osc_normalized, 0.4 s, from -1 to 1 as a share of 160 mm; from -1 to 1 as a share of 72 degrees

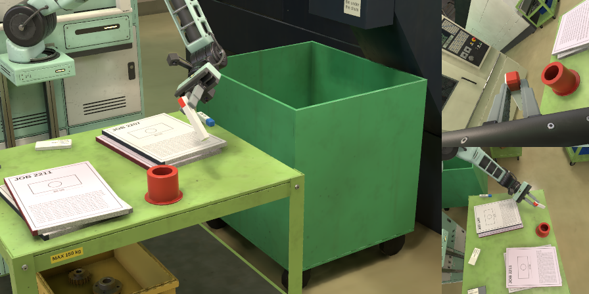R 782 70 1068, 71 -66 -22, -62 -45 -64, 17. Camera 2230 -689 1645, -80 46 -39, 51 86 -2

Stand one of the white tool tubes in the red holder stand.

[0.084, -0.105, 0.029, -0.200, 0.281, 0.289, 1.00]
